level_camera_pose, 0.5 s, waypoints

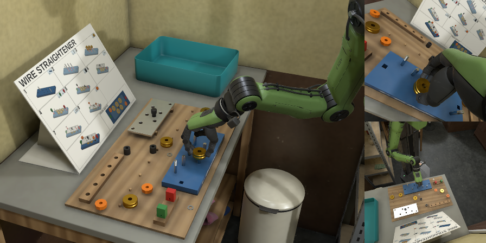R 62 739 971, 0 100 0, -93 0 37, 31, tips 15 24 124, 24 69 126, 6 70 125, -10 43 56. Base. Camera 808, 1 55 83, 100 -2 0
R515685493500600500407500537031t500500500i500500500m500500500r500500500 B500500500

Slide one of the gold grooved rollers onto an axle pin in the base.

R515687493500600500406500535016t501512497i499492498m500493498r500499500
